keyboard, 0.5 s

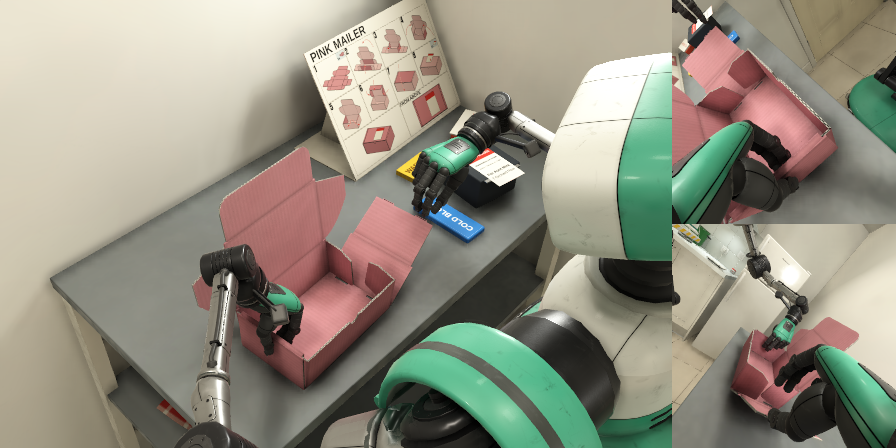R 174 837 972, -38 87 -32, -65 -50 -58, 27, tips 15 26 125, 24 68 125, 7 68 125, -10 40 66, -21 39 60. L -99 928 726, -17 97 -16, -73 -23 -65, 3, tips 17 -35 124, 22 -53 123, 6 -52 123, -10 -43 56, -22 -41 51. Base. Camera 983, 0 67 74, 100 0 0

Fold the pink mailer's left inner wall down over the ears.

R> r1 L> d1 r16 s1 i6 e4 l8 x3
